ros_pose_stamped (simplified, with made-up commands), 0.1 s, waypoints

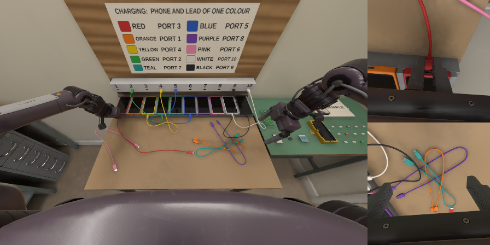R 409 -359 178, 3 25 -97, -99 12 0, 110. L 579 399 46, 38 1 -93, -1 100 0, 11. Base. Head 0 55. Camera 126 0 640, 57 0 -82, 0 -100 0
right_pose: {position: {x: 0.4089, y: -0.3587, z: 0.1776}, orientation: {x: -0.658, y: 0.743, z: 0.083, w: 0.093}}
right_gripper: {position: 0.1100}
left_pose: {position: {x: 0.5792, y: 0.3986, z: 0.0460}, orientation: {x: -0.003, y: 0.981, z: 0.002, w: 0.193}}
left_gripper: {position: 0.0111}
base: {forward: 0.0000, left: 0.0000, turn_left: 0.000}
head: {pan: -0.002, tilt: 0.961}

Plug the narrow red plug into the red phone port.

right_pose: {position: {x: 0.4098, y: -0.3584, z: 0.1777}, orientation: {x: -0.658, y: 0.743, z: 0.083, w: 0.093}}
left_pose: {position: {x: 0.5888, y: 0.3987, z: 0.0480}, orientation: {x: -0.004, y: 0.980, z: 0.002, w: 0.197}}
left_gripper: {position: 0.0000}
base: {forward: -0.0001, left: 0.0000, turn_left: 0.000}
head: {pan: -0.004, tilt: 0.958}
